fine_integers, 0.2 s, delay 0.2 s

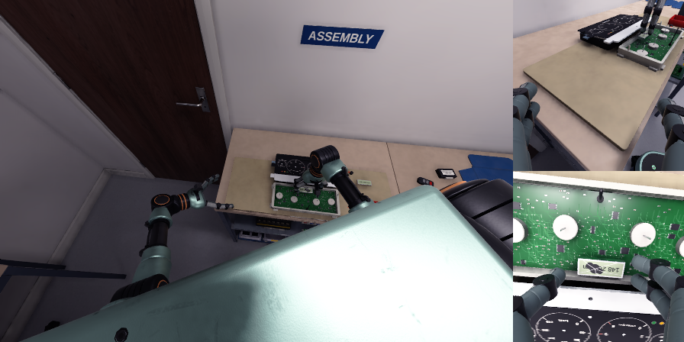R 373 -354 64, 0 0 -100, 32 95 0, 72, tips 0 -45 146, 12 44 146, -12 44 147. L 478 -5 78, 15 -89 -42, -99 -16 0, 126, tips 0 75 145, 12 -74 147, -12 -74 147. Base. Head -20 60. Camera 116 -24 828, 47 -17 -87, -34 -94 0
37341,-35398,6359,-5175,-30986,16,7231,0,-4549,14566,1151,4379,14645,-1152,4405,14677,47817,-502,7811,16673,-14188,10626,12610,0,7489,14524,1152,-7408,14653,-1151,-7408,14653,0,0,0,-3500,10456

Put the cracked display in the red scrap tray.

37370,-35362,4907,-5198,-30982,15,7242,0,-4578,14565,1152,4413,14646,-1151,4450,14677,47820,-509,7793,16677,-14191,10622,12610,0,7521,14512,1152,-7409,14653,-1151,-7409,14653,-10,0,-3,-3487,10458
